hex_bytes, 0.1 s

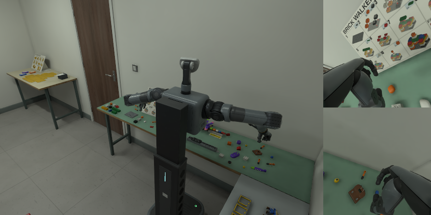R 790 965 1267, -1 100 -1, 89 1 46, 13, tips 17 26 107, 26 67 109, 6 44 75, -13 41 67. L -211 1005 1882, -13 99 2, -28 -2 -96, 21, tips 17 -21 107, 26 -72 109, 6 -44 75, -13 -40 67. Base. Camera 1889, 0 46 89, 100 0 0

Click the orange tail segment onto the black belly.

800800800800800800DCC8008008008008008008008008008008008007E27F680B7CB84A6A4C73800800800800800800800800800800800800800800800
